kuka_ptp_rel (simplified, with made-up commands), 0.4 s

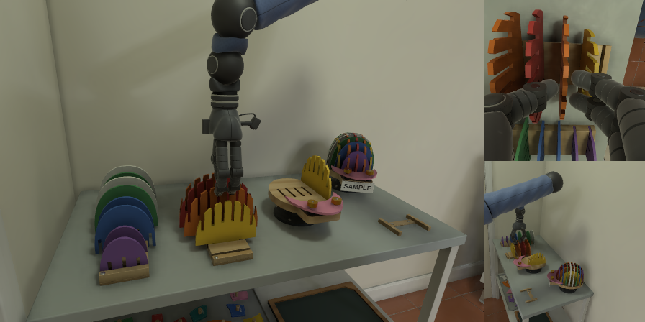R joints 111 19 -122 107 -60 14 26, 707 -20 944, -4 2 -100, -86 51 4, 14, tips 0 -19 176, 15 17 178, -15 18 178. Torso joints 716. Camera 266 432 1216, 62 -72 -32, -75 -66 5

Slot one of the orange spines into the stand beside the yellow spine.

GRIP(2.7)
SET_thumb({thumb_x 0.0, thumb_y 6.0, thumb_z 0.1})
SET_index({index_x 0.0, index_y -6.6, index_z 0.1})
SET_middle({middle_x 0.0, middle_y -6.1, middle_z 0.1})
